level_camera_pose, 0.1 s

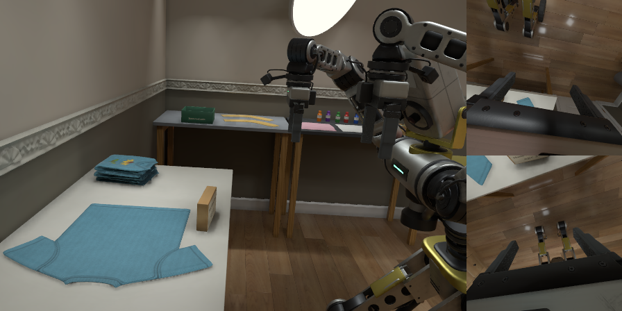R 172 202 992, 0 100 0, 7 0 100, 110. L 278 157 704, 0 100 0, -7 0 -100, 110. Base. Camera 1255, 2 27 96, 100 -6 0
R543550498500600500507500600110 L569539426500600500493500400110 B500500500

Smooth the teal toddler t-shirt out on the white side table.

B500500534
